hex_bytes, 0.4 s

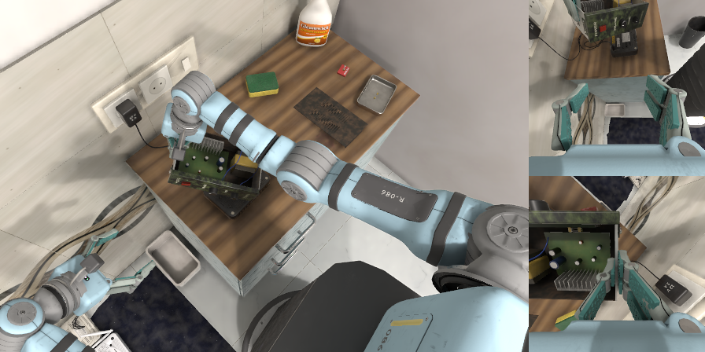R -167 749 387, -29 96 3, -95 -29 10, 3. L -241 740 144, 40 69 60, 73 16 -67, 90. Camera 952, 4 92 39, 100 -4 0

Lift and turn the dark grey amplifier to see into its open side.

A4F9B08107ED7EB9CFFFF87986C92B878ABF32E400
